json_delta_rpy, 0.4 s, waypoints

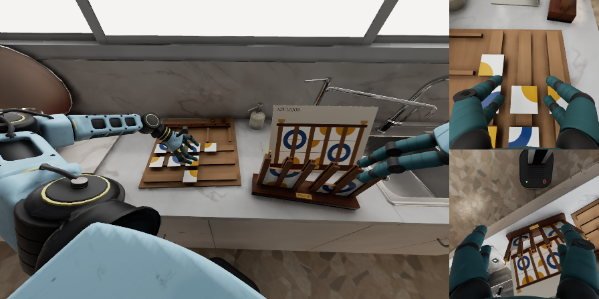R 380 -158 1307, 0 0 -100, 0 100 0, 112, tips 19 -66 131, 19 66 131, -19 66 131, -19 -66 131. L 419 394 1007, 34 -51 -79, -83 -55 0, 67, tips 18 42 131, 19 -42 131, -19 -41 131, -19 41 131. Base. Head 32 49. Camera 119 42 1532, 56 34 -75, 52 -85 0

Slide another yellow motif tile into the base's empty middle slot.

{"right": {"position": {"x": 0.1, "y": 0.2, "z": 0.0}, "rotation": {"roll": 0.1, "pitch": 0.0, "yaw": 0.0}, "index": {"index_x": 0.0, "index_y": -0.1, "index_z": 0.0}, "middle": {"middle_x": 0.0, "middle_y": -0.1, "middle_z": 0.0}}, "left": {"position": {"x": -0.1, "y": -1.3, "z": -29.1}, "thumb": {"thumb_x": 0.0, "thumb_y": 0.1, "thumb_z": 0.0}, "index": {"index_x": 0.0, "index_y": -0.2, "index_z": 0.0}, "middle": {"middle_x": 0.0, "middle_y": -0.2, "middle_z": 0.0}, "ring": {"ring_x": 0.0, "ring_y": 0.2, "ring_z": 0.0}}, "base": {"forward": 0.1, "left": 0.3, "turn_left": 0.0}}
